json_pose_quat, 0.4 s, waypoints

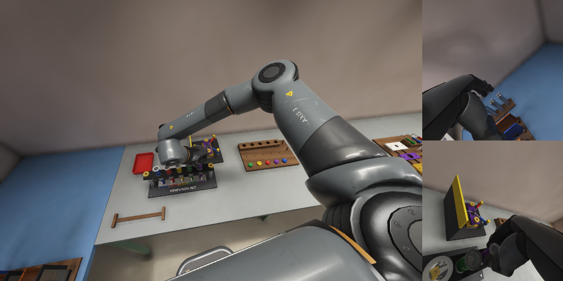R 489 -76 170, -5 -10 -99, 60 -80 5, 12, tips 17 32 123, 25 60 123, 6 60 124, -14 43 57. L 346 603 356, 0 1 -100, -23 -97 -1, 96, tips 17 13 122, 29 -106 123, 6 -107 125, -18 -107 121. Base. Head -17 48. Camera 125 -23 722, 64 -20 -74, -30 -95 0
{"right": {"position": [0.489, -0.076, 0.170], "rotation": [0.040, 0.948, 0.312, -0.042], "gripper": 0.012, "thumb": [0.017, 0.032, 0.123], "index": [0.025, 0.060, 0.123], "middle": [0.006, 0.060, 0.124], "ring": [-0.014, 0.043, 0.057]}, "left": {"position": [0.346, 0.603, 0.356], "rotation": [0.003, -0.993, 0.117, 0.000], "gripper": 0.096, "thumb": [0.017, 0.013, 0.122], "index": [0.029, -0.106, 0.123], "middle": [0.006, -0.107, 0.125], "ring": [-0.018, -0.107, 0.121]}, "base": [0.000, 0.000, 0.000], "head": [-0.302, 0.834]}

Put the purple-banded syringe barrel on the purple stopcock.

{"right": {"position": [0.489, -0.078, 0.151], "rotation": [0.040, 0.948, 0.312, -0.043], "gripper": 0.000, "thumb": [0.022, 0.065, 0.108], "index": [0.024, 0.045, 0.118], "middle": [0.006, 0.042, 0.115], "ring": [-0.013, 0.043, 0.057]}}
